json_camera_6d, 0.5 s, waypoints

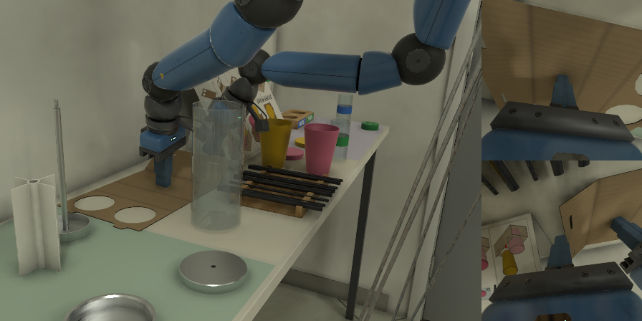R -72 -28 1088, -46 76 45, -47 22 -86, 0. L -166 42 1003, -8 87 50, -47 40 -78, 0. Base. Camera 362, 4 -95 -30
{"right": {"position": [-0.072, -0.028, 1.088], "rotation": [0.752, 0.607, -0.256, -0.467, 0.217, -0.857], "gripper": 0.000}, "left": {"position": [-0.166, 0.042, 1.003], "rotation": [0.876, 0.297, -0.379, -0.475, 0.405, -0.781], "gripper": 0.000}, "base": [0.000, 0.000, 0.000]}

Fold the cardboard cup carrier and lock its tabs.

{"right": {"position": [-0.076, -0.034, 1.093], "rotation": [0.689, 0.630, -0.359, -0.537, 0.111, -0.836], "gripper": 0.022}, "left": {"position": [-0.175, 0.034, 0.993], "rotation": [0.879, 0.302, -0.369, -0.468, 0.399, -0.788], "gripper": 0.000}, "base": [0.000, 0.000, -0.001]}
